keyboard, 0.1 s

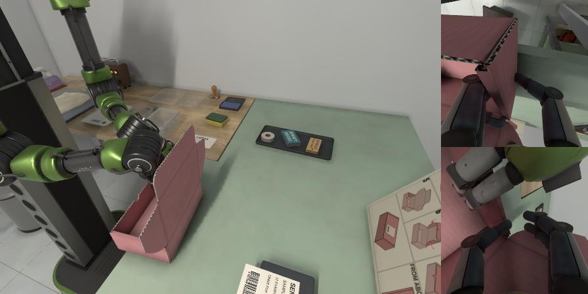R -121 492 534, 34 57 74, 23 -82 52, 19, tips 0 -13 142, 12 23 147, -12 23 147. L -163 561 553, 30 91 -29, 37 17 91, 3, tips 0 6 142, 12 -14 146, -12 -13 146. Base. Camera 588, -3 59 80, 100 4 0

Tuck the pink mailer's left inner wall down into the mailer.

R> z31 thumb 0 -2 0 L> f1 x3 thumb 0 3 3 index 0 -3 2 middle 0 -3 2
